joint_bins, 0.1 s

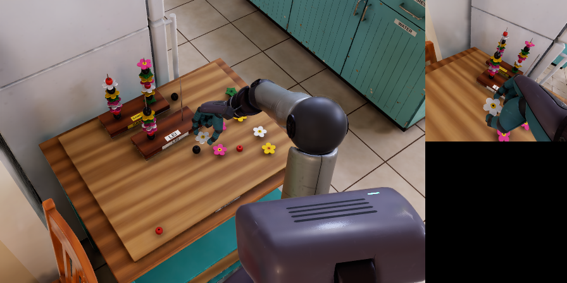R joints 38 24 10 105 54 48 -73, 513 -86 158, -7 37 -93, 97 26 3, 22, tips 15 20 124, 15 70 125, 7 44 67, -10 41 59, -22 41 53. Torso joints 665. Base. Camera -91 335 1141, 47 -35 -81, -58 -82 2

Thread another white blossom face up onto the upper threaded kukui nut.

120 129 127 116 121 130 144 18 128 128 128 128 128 128 128 128 128 128 128 128 128 128 128 128 128 128 128
